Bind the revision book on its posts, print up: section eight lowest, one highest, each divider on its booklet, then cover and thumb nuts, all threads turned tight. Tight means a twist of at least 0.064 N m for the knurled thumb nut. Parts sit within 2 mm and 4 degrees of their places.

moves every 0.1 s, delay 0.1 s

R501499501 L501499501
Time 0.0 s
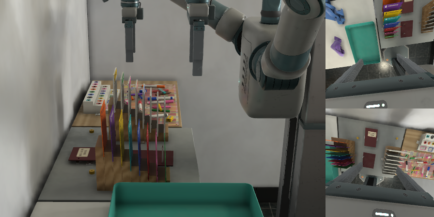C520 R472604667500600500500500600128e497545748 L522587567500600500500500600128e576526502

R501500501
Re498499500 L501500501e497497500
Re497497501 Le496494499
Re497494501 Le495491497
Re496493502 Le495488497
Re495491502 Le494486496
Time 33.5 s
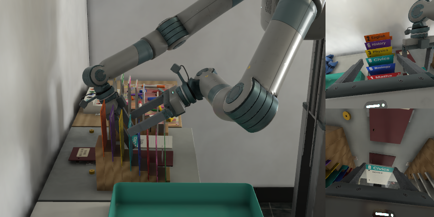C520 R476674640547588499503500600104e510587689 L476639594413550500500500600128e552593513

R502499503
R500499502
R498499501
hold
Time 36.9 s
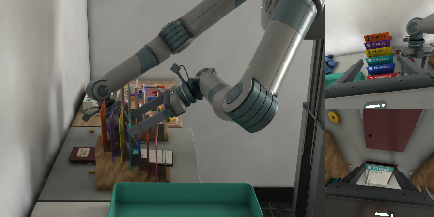C520 R476688640544590499504500600104e513589679 L476639594413550500500500600128e552594513

hold
hold
hold
R502498501500500500524 L501499501500500500468
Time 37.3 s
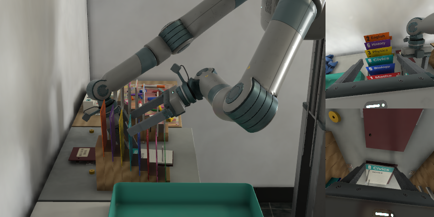C520 R476688640544590499504500600104e513589680 L476639595413550500500500600128e552594513

hold
hold
hold
L501498501
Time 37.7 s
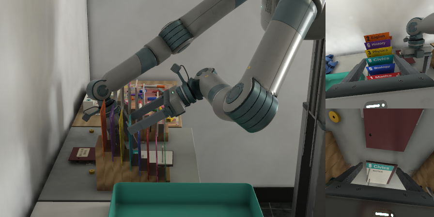C520 R476688640544590499504500600128e513589679 L476639594414550500500500600104e552594513

L501495501
L501490501
R503497501 L501478501
R503493501 L501469501
R502483501500500501500 L501466501e490489497
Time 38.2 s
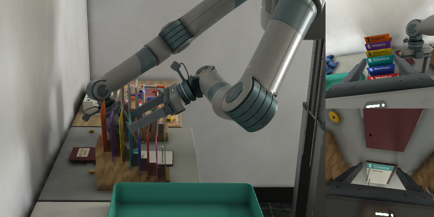C520 R476687640544590499504500600128e513589680 L476635594414550500500500600104e551592512

R502471502500500502500e494502537 L501469501e490489498
R502463502500500505500e493502548 L501478502e492492498
R502459502500500508500e494500551 Le496495499
R503457501500500511500 L501495501
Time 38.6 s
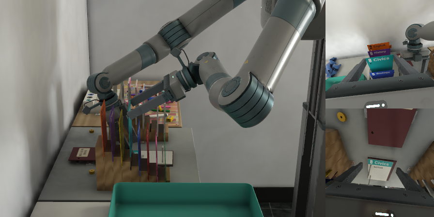C520 R476679640540591499504499600128e511590695 L476626595414550500500500600104e548589511

R503451501500499515500 L501497500
R503445501500499518500
R502440501500499520500
R502438502500499521500
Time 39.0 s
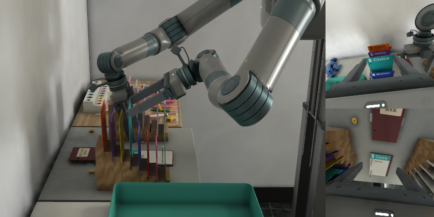C520 R477660640520598500503499600128e510589711 L476625594414550500500500600104e548589511

R501438506500499521500
R501439512500500521500e493481532
R501441525500500521500 L501499504
R501445539500500522500 L501499508
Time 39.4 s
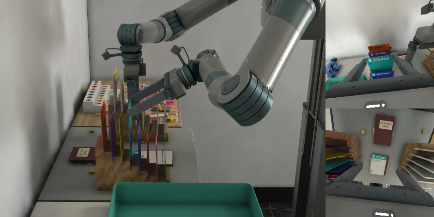C520 R477639644495600500503500600128e508583723 L476625595414550500500500600104e548589511

R501457552500499522500 L501499523
R500470559500499522500 L501499540e479520537
R501483563501499521500 L500500556500500497500e469524553
R501492563501500521500 L498501565500500493500e463523564
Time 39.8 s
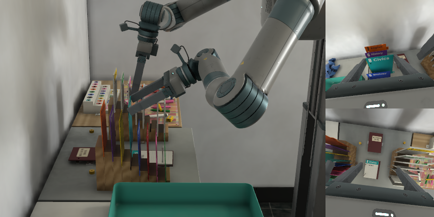C520 R477628662469595500502500600128e513579744 L476625605414551500500500600104e543595521

R501497561501500521500 L496504569500500487500e459518570
R501499558500499522500 L494506569500500481500e459511573
R501499551500499522500 L493509565500501478500e461504570
R501499542500499522500 L494511558500501476500e467499563
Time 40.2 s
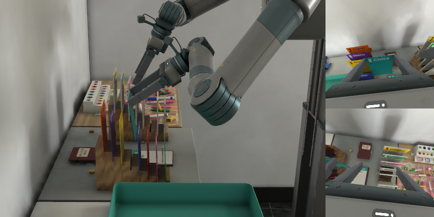C520 R476627682446584500501500600128e526579764 L473628628425566499499500600104e529600545

R501500529501500522500 L495513542501501475500e475496547
R501501517501500522500 L496515526501501475500e482493532
R501504507500500522500 L496517511501501475500
R501506502500499522500 L497519504501501475500
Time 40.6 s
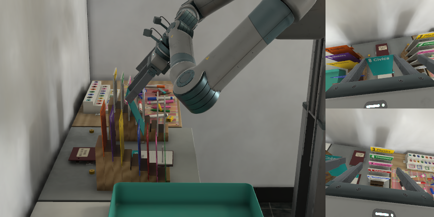C520 R476628690429570501501500600128e537582773 L472632639444583500500500600104e522598559

R502506500500499521500 L498521500501501476500
R502506500500499519500 L499522501500501476500
R502504500500500514500 L501524501500500476500
R501502499500500510500 L502526500500500476500
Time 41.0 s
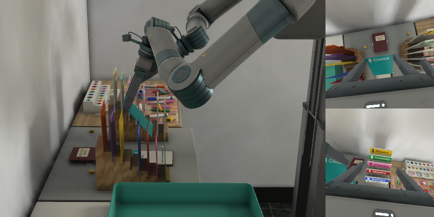C520 R477630690415552500500500600128e545589774 L470640640469595500501500600104e519596563

L504527500500500476500
L505529499500501476500
L507529500500501476500
L508530500500500476500
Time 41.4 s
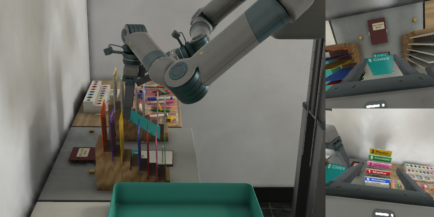C520 R476631690412547500500500600128e547590773 L472651640501600500502500600104e517596570

L511530501500500476500
L512531500500500476500
L514532500500501476500
L515531500500501477500
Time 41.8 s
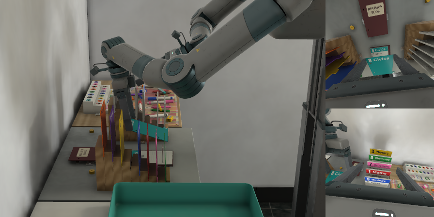C520 R477631690412547500500500600128e547590773 L474660641526596500502500600104e515594580

L514525500499501482500
L511517499499500488500
L507509498500500494500
L504503498
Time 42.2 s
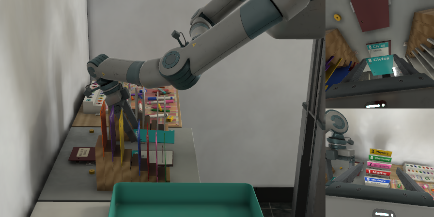C520 R476631690412547500500501600128e547590773 L478669641546589499503500600104e514593590

hold
hold
hold
hold
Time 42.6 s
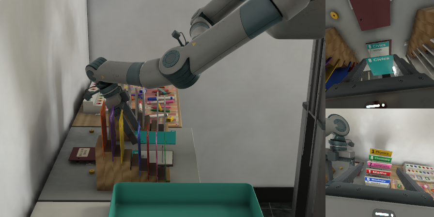C520 R476631690412547500500501600128e547590773 L479669641547588499503500600104e514593590

hold
hold
R500500498 L501499498
R500500497e494498498 L501499497
Re495498498
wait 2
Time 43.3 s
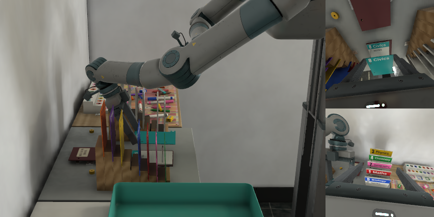C520 R476631689412547500500500600128e545590773 L479669640547588499503500600104e514593590

hold
R501500499
R499501499 L500500499499500500500
R497501499 L498501499
R495502499 L496501499
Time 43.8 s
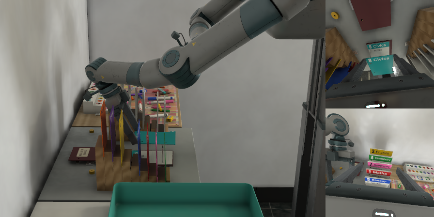C520 R476632689412547500500500600128e545590773 L478670640547588499503500600104e514592591

R495502499 L495502499
R495503499 L496503499
R495502499 L498505500
R495502499 L500505500
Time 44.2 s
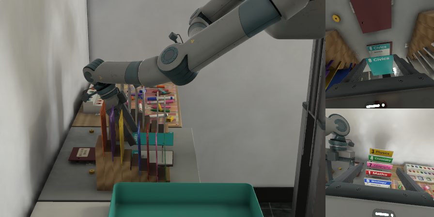C520 R473633689412547500500500600128e545590772 L476671640547588498503501600104e513591594

R495502499 L501505499
R495502499 L501505499
R495502499 L501504499
R494502499 L500503499
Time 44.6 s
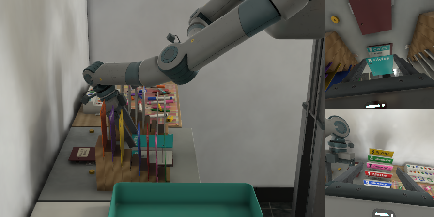C520 R471634689412547500500500600128e545590772 L476673640547588498503500600104e513591595

R494503499
R495502499 L501500498
R496502499 L502499498
R497501499 L504499499
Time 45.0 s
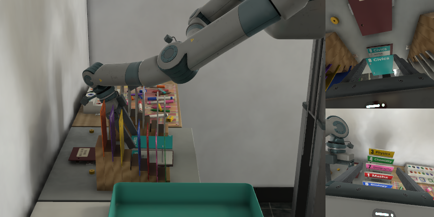C520 R469635689412547500500501600128e544590772 L476674640547588498503501600104e513591595

hold
L503499500
L501499500
L499499500
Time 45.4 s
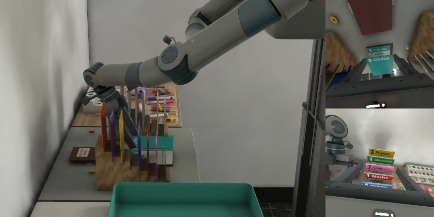C520 R469635689412547500500501600128e544590771 L476674640547588498503501600104e513591595

L498499499
L500499498
L502499498
L504499498
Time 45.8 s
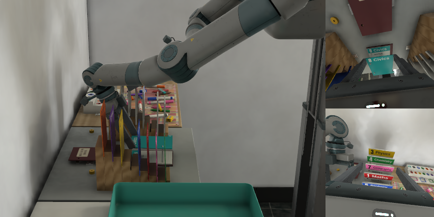C520 R469635689412547500500501600128e544590771 L476674640547588498503501600104e513590596

L505500499
L503500500
L501499500
L498499500
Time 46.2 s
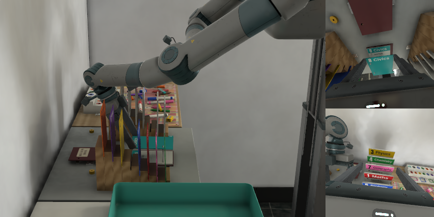C520 R469635689412547500500500600128e544590771 L477674640547588498503501600104e513591595

L498499499
L500499498
L502499498
L503500498
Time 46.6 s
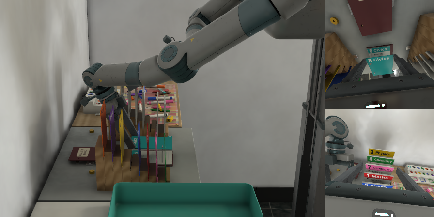C520 R469635690412547500500501600128e544590771 L476674640547588498503501600104e513590596

L503501499
L502501500
hold
hold
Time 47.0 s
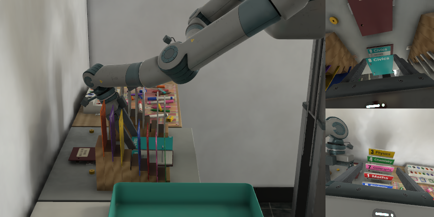C520 R469635689412547500500501600128e544590771 L476675640547588498503500600104e513591596

L502499499
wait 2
L502503499
L502511499
L501520499500500501500
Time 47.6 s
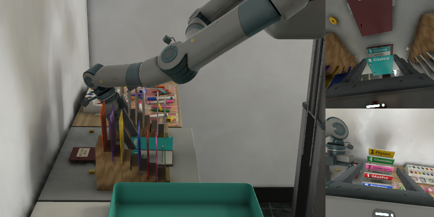C520 R469635689412547500500500600128e544590771 L476676640547588498503500600104e513591597

L501527499500500502500
L501526499500500503500
L501520499
L501511499
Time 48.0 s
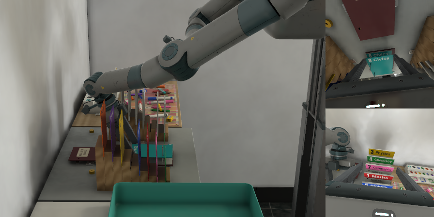C520 R469635690412547500500501600128e544590771 L476684640546589498503501600104e514590604

hold
L502500498500500501500
hold
hold
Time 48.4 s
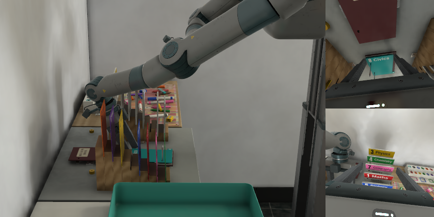C520 R469635689412547500500501600128e544590771 L476686641544590498503501600104e515590604

hold
R501499499500500500468 L502499499500500500524
hold
L502498499
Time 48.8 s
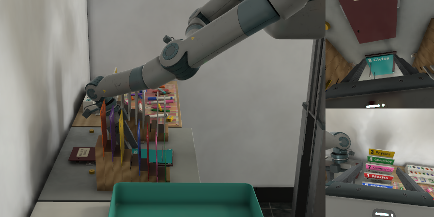C520 R469635689412547500500501600104e544590771 L476687640544590498503501600128e515590605

hold
R501498499
R501495499
R501489499
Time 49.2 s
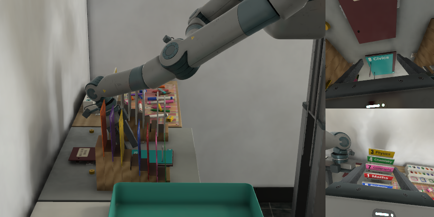C520 R469635689412547500500501600104e544590771 L476687640544590498503501600128e514590605

R501477499e492490503
R501468499e489487503 L502494499
R501465499e488486503 L502484499
R502470499 L502474499500500502500e498506470
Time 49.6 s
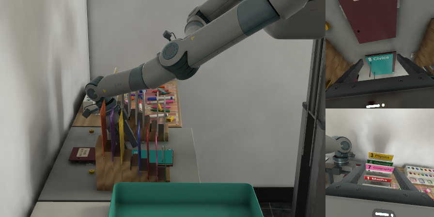C520 R469628690412547500500501600104e541587773 L476686641544590498503501600128e515591603

R501479499 L503466499501500505500
L505462498501500507500
R501494499 L507459499501500509500
L510457499500500511500
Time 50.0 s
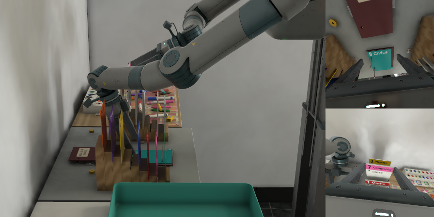C520 R469622689412547500500501600104e540585773 L477673640537593498503501600128e515595587

L514456500500500513500
L520453499501499515500e505503456
R501499499 L526449499501499517500e498491452
L533449495501499518500e491478447
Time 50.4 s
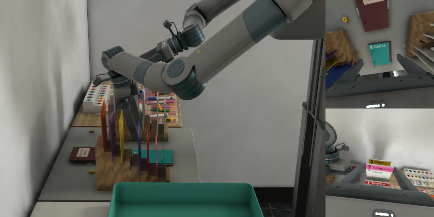C520 R469621690412547500500501600104e540585773 L481660641523597499502501600128e517596571

L538452490501500519500e490472448
R501499497 L540461479501500519500e493471446
R501499495 L540473467501500519500e504480445
R501499484 L536485456501500519500e516490443
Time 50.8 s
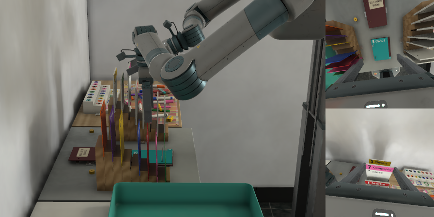C520 R469621689412547500500501600104e540585773 L493645636499600499502501600128e515588553

R501499467 L530493449501500519500e526497442
R502499450 L522497446500499519500e531499442
R502499438 L513499444500499519500e534497443
R501499432501500498500 L507499445500499519500e536495444
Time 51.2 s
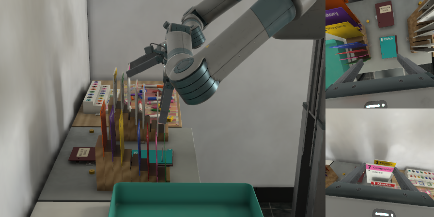C520 R469622676412547500500501600104e533591760 L502643617474597500501500600128e525587534

R500500430501500495500 L504499447500500520500
R500503431500500489500e470514428 L503499452500500520500
R499506433500500483500e471507429 L502499459500500520500
R498509441499500478500e474500436 L501499468500500520500e542505467
